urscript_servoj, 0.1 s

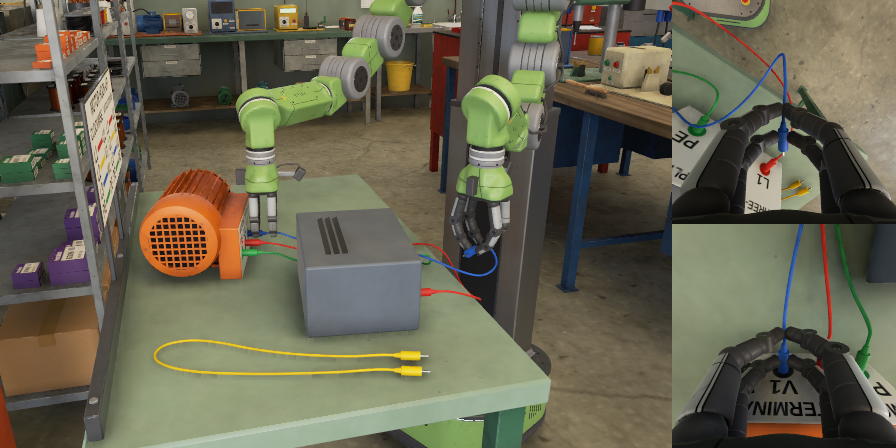R joints -13 43 7 41 144 112 105, 641 -69 54, 0 0 -100, 62 79 0, 0, tips 18 -6 147, 18 8 147, -18 10 146, -18 -12 146. L joints 22 -2 41 77 115 154 7, 469 355 103, 0 0 -100, -8 100 0, 0, tips 18 3 147, 18 -7 148, -18 -12 146, -18 11 146. Torso joints 729. Base. Camera 1353 949 558, -62 -69 -37, -74 67 -1
servoj([-0.2249, 0.7505, 0.1297, 0.7194, 2.5052, 1.9469, 1.8267]) # right
rq_move(255) # right
set_thumb([0.018, -0.006, 0.147]) # right
set_index([0.018, 0.008, 0.147]) # right
set_middle([-0.018, 0.010, 0.146]) # right
set_ring([-0.018, -0.012, 0.146]) # right
servoj([0.3837, -0.0403, 0.7095, 1.3422, 2.0052, 2.6863, 0.1273]) # left
rq_move(255) # left
set_thumb([0.018, 0.003, 0.147]) # left
set_index([0.018, -0.007, 0.148]) # left
set_middle([-0.018, -0.012, 0.146]) # left
set_ring([-0.018, 0.011, 0.146]) # left
set_torso([0.729])
set_base([0.000, 0.000, 0.0000])

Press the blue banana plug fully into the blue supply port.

servoj([-0.2218, 0.7591, 0.1224, 0.7106, 2.5097, 1.9361, 1.8283]) # right
set_thumb([0.018, 0.023, 0.127]) # right
set_index([0.018, -0.035, 0.115]) # right
set_middle([-0.018, -0.030, 0.118]) # right
set_ring([-0.018, 0.028, 0.118]) # right
servoj([0.3802, -0.0359, 0.7034, 1.3414, 2.0090, 2.6818, 0.1293]) # left
set_thumb([0.018, -0.013, 0.139]) # left
set_index([0.018, 0.017, 0.135]) # left
set_middle([-0.018, 0.007, 0.137]) # left
set_ring([-0.018, -0.007, 0.137]) # left
